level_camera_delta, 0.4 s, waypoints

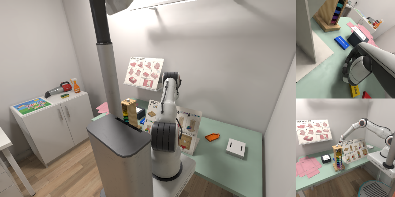R 64 757 1142, 0 100 -1, -95 1 30, 5, tips 24 47 155, 26 85 157, 9 62 106, -14 57 94, -30 55 85. Base. Camera 1561, -2 42 91, 100 5 0

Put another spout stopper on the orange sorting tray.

R501490501500500500496t500503498i500495498m500500496r500500496l500500497
